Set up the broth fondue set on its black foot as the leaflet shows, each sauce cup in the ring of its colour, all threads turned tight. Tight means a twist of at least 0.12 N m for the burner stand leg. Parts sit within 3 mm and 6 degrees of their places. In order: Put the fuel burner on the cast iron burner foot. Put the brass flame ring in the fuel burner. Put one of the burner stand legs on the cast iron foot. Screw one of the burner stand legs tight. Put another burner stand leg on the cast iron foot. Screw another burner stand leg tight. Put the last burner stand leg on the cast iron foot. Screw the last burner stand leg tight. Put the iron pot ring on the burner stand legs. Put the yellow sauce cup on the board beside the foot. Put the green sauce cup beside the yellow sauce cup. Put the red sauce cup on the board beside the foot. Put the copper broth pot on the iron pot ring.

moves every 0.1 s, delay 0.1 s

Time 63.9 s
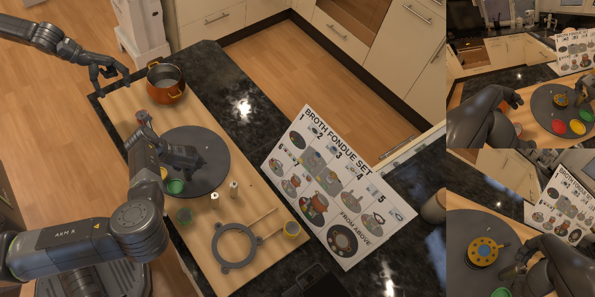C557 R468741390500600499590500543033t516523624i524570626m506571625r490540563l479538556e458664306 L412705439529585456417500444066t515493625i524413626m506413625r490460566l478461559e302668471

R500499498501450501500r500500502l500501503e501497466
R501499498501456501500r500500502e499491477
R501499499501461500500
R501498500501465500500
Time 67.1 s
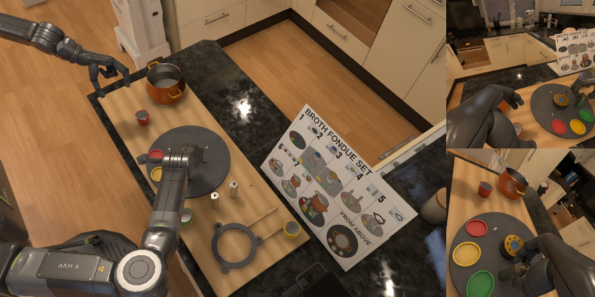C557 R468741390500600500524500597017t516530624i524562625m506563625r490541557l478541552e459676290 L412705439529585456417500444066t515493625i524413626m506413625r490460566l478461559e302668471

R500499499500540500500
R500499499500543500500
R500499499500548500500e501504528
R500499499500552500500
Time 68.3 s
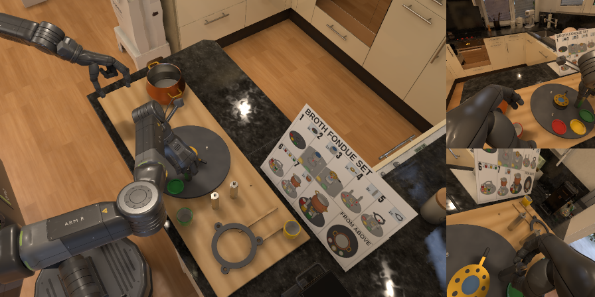C557 R469741390500600500569500428017t516530624i524561625m506562625r490542556l478542551e452677332 L412705439529585456417500444066t515493625i524413626m506413625r490460566l478461559e302668471

R499499498500531500500e489493523
R499499498500520501500
R499498498500510500500
R499499498500504500500
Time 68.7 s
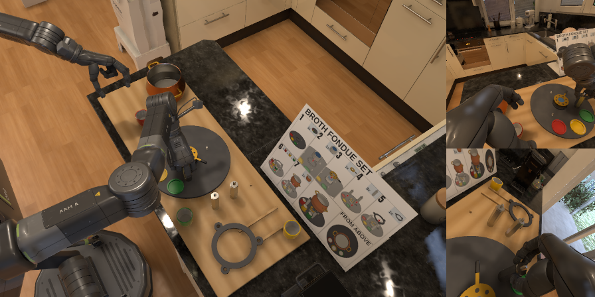C557 R469741390500600500542500409017t516530624i524561625m506562625r490543556l478542551e449676338 L412705439529585456417500444066t515493625i524413626m506413625r490460566l478461559e302668471

hold
hold
R499499499500494500500t500508498i499497499m500495498
R499499499500488500500t500502500i500499500m500499500
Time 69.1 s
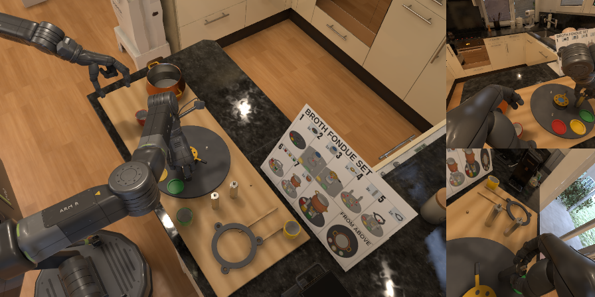C557 R469741390500600499543499410017t516530624i524561625m506562625r490543556l478542551e448676338 L412705439529585456417500444066t515493625i524413626m506413625r490460566l478461559e302668471

R499498498501477500500t500499500i500501500m500501500
R499499498501467501500t499498500i500501500m500502500e509486481
R500499498500457501500t499498500i500502500m500502500
R500499499500450500500t499498500i500502500m500503500
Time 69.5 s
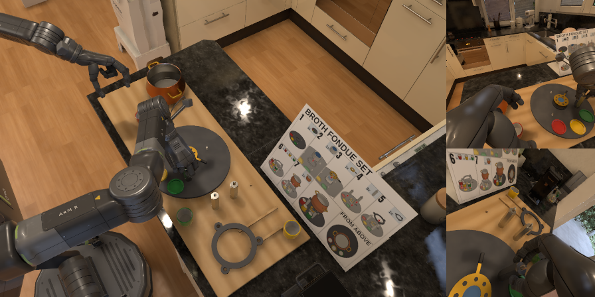C557 R468741390500600500576500436022t516527624i524564625m506564625r490543556l478542551e452671331 L412705439530585456417500444066t515493625i524413626m506413625r490460566l478461559e302668471

R500499498500447500500t499495500i500506500m500506500r500499502l500499501e513486462
R500499498501446500500r500499504l501498505
R500498499501447500500t499498500l500499503e510489456
R499499499500447500500i499502500r500499506l501498504
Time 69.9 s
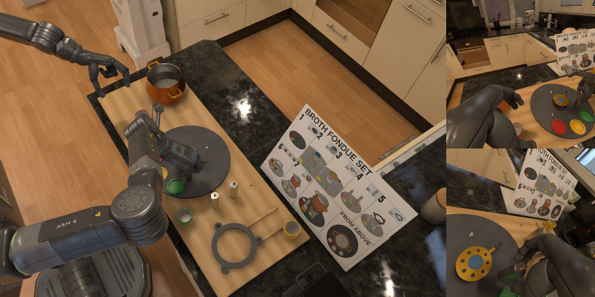C557 R469741390500600500600500505032t515523624i524569625m506570625r490542560l478540555e457666315 L412705439529585456417500444066t515493625i524413626m506413625r490460566l478461559e302668471

R499499499500446500500l501498503e506496455
R500499498501447500500m501500500r500499505
R500498498501451500500r500500502l500500502e501496465
R500500498500454501500r500500502e499492476
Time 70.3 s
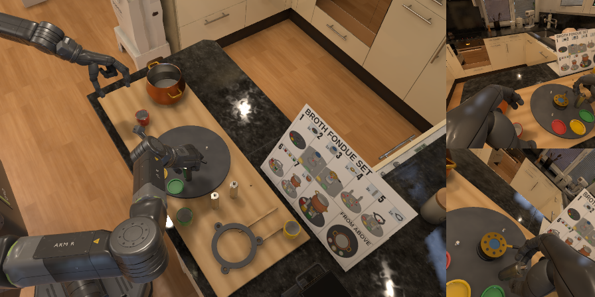C557 R468741390500600499570500571032t515523624i523570625m506570625r490540565l479538558e459665299 L412705439529585456417500444066t515493625i524413626m506413625r490460566l478461559e302668471

R500499499500460501500l500500501e498489487
R501498500501466500500l500500501
R501498500501469500500
R501498500501470500500e503522493
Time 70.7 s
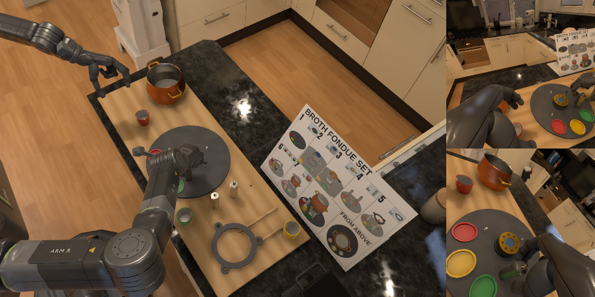C557 R468741390500600499526501597032t515523624i523570625m507570625r490540566l478539559e458662295 L412705439529585456417500444066t515493625i524413626m506413625r490460566l478461559e302668471

R501499500501468500500e504537492
R500499498500466500500e502547494
R499499498500465500500e501548504
R499499498500459500500
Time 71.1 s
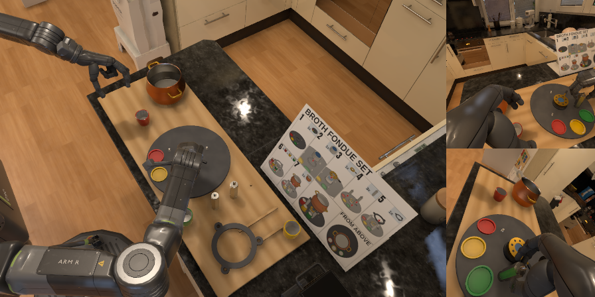C557 R469741390500600499480501598032t515523624i523570625m507570625r490540566l478539559e459679293 L413705439529585456417500444066t515493625i524413626m506413625r490460566l478461559e302668471

R499499499500451500500
R499499500501447500500
R499499500501446500500t500501500i500499500m500499500
R499499500500450500500t500505500i500495500m500495500
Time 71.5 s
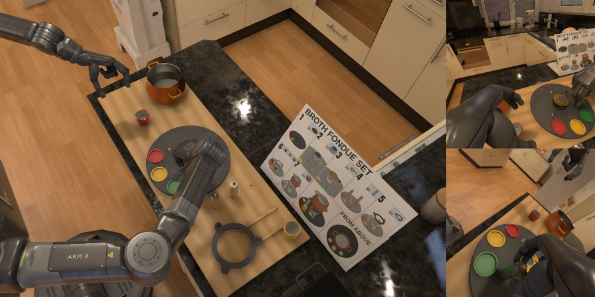C557 R469741390500600500421500561031t515524624i523570625m507570625r490540566l478539559e458687309 L413705439529585456417500444066t515493625i524413626m506413625r490460566l478461559e302668471

R499499499500458499500
R499498499500470499500t500504500i500495500m500495500
R500498498500481499500t500504500i500495500m500495500
R500499498499494499500t500501500i500499500m500499500
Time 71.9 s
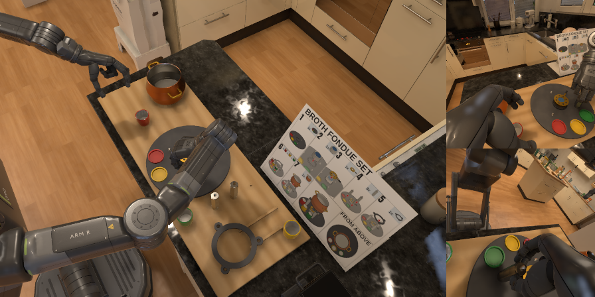C557 R468741391499600501402499520021t515528624i523564625m507564625r490540566l478539559e454687324 L412705439529585456417500444066t515493625i524413626m506413625r490460566l478461559e302668471

R500499498499505499500t501511497i499496498m499496498r500500499l501501499
R500499498500518500500t502522492i499490496m499491495r500500497l501501498e507499480
R500499498500530500500t503530488i498486495m499487494l501501497
R500499498500541500500t504528489r500500497
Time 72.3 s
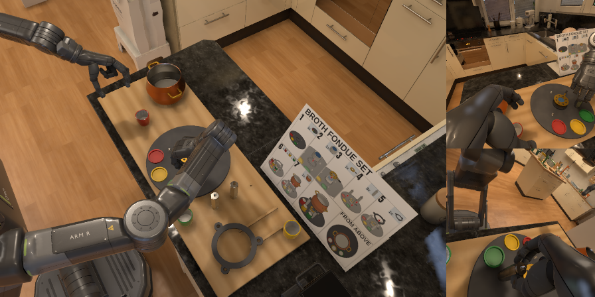C557 R469741390500600500409500541016t514531623i524563625m506562624r490541564l479540557e456687317 L413705439529585456417500444066t515493625i524413626m506413625r490460566l478461559e302668471

R499499498500549500500t505527489i498486495m500487495r500500497l500500498e508499446
R499499498501554500500i498485495r500500497l500500498
R499499499501554499500r500500497l500500498e503484453
R499498499501549500500r500500497l500501498
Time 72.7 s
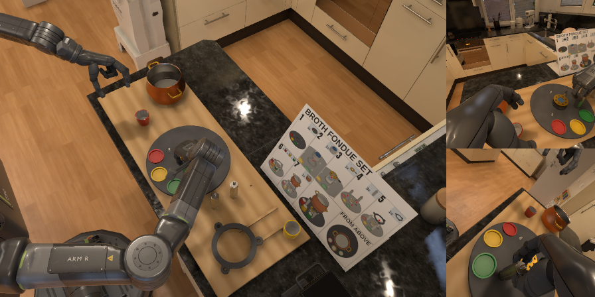C557 R469741390500600499458501591016t513532623i525562625m506562624r490540560l479540555e459684297 L412705439529585456417500444066t515493625i524413626m506413625r490460566l478461559e302668471

R498499499501542500500t506525490i497487496m499488495l500501498e500478477
R498499499500538500500t506524491r500501497l500501498
R499499499500536500500t506522492i497488496m499489495l500501498e500475496 Le500499500
R499499499500535500500t506521493m500490496
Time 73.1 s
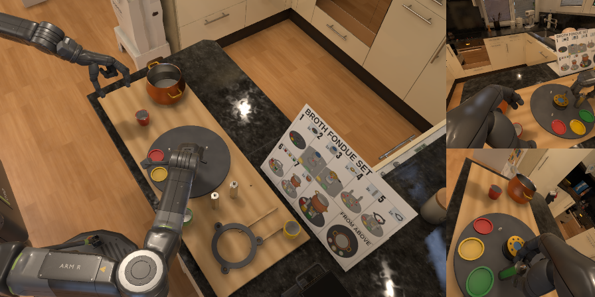C557 R469741390500600500512500599016t514531623i524563625m505561624r490541557l478541552e459675291 L413705439529585456417500444066t515493625i524413626m506413625r490460566l478461559e302667471

R498499499500534500500t505519494i498489497m500492497r500501499l500501499
R498499499500537500500t504514496i498491497m501495498
R499499499500541500500t505516495m501494497r499501499e501499515
R499499500500545499500t505518494i498489496m500492497r499501499
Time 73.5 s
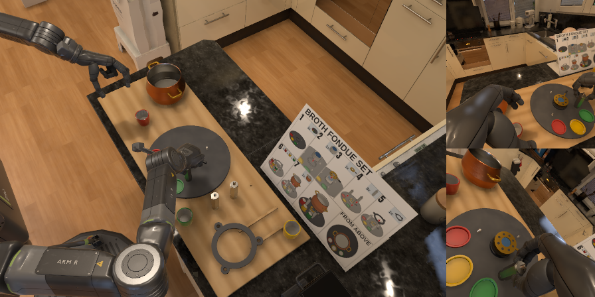C557 R469741390499600500560500580016t514531624i524563625m506562625r490542556l478542551e459673293 L413705439529585456417500444066t515493625i524413626m506413625r490460566l478461559e302667471

R499499500499549499500t505519493e500501536
R499499500500553500500t504521492i498487496m500491496
R499499500500555500500e496505546
R499499500499555500500t505522492
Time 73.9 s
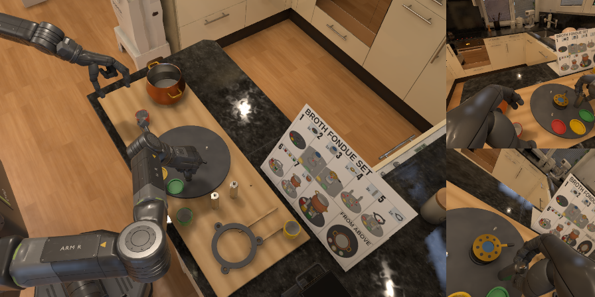C557 R468741390499600501598500521016t515531624i524562625m506561624r490543556l478542551e459674308 L412705439529585456417500444066t515493625i524413626m506413625r490460566l478461559e302668471

R499499500499555500500e490507550
R500499500499555500500
R500499500499554500500e485502546
R500499499499553500500t507521493i497490497m499492497e483494543 Le500499500
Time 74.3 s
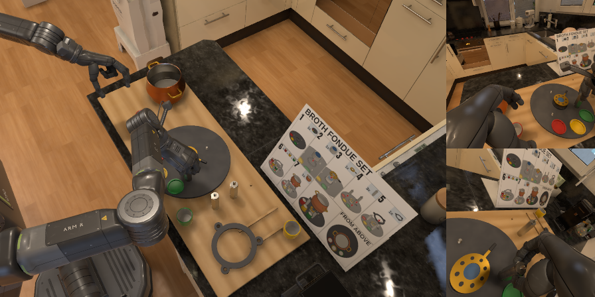C557 R468741390500600500585500448015t512531624i524561625m507562624r490543556l478542551e454677327 L412705439530585456417500444066t515493625i524413626m506413625r490460566l478461559e302668471

R500499499500547500500
R499499498500538500500t511519494i498491497m499492497e488500525
R499499498500527500500t514518495i498492497e490495519
R499498498500517500500t515517495
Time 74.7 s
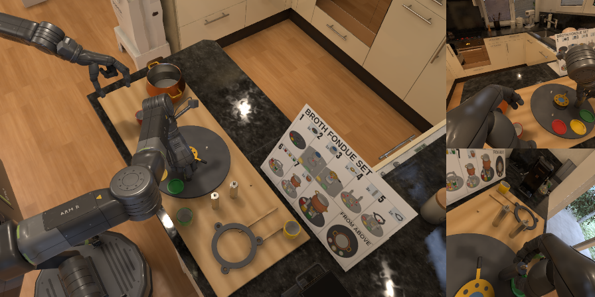C557 R468742391501600500546500411015t509532623i524561625m506562625r490543556l478542551e449675338 L412705439529585456417500444066t515493625i524413626m506413625r490460566l478461559e302668471

R500498498500508501500t515516495m500493497
Rt511511497i498495498m500495498
Rt503503500i500499500m500499500
Rt500499500i500501500m500501500
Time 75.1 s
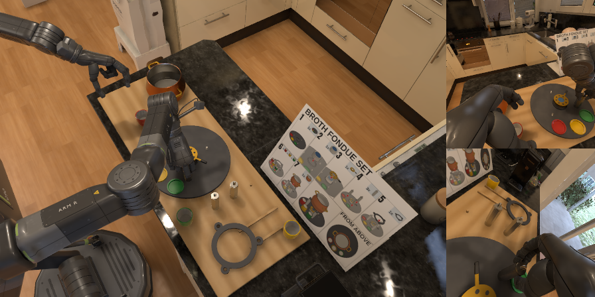C557 R468741390500600500540500409017t507530624i524562625m506563625r490543556l478542551e448675339 L412705439529585456417500444066t515493625i524413626m506413625r490460566l478461559e302668471

Ri500501500m500502500
R500499499500501500500t501499500i500502500m500502500
Rt501498500i500502500m500503500
Rt503493500i500507500m500507500r500499502l500499501
Rt506491500i500507500m500507500r501497503l501498505
